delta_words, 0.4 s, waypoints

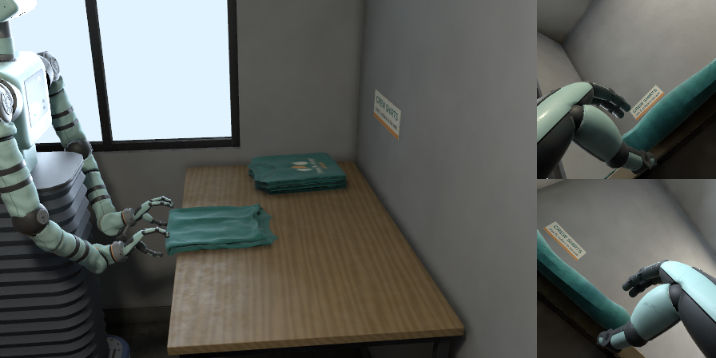R -330 841 1505, 93 34 9, 34 -94 3, 60, tips 13 3 104, 18 75 105, 4 76 105. L -350 840 1714, 94 34 9, -34 94 -3, 60, tips 13 -3 104, 18 -75 105, 4 -76 105. Base. Camera 856, 0 38 92, 100 0 0

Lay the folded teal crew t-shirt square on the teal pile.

R right 31 down 9 away 2 tipleft 5 open 1t500500500i500500500m500500500 L right 31 down 9 away 3 tipleft 5 open 1t500500500i500500501m500500500 B500500500
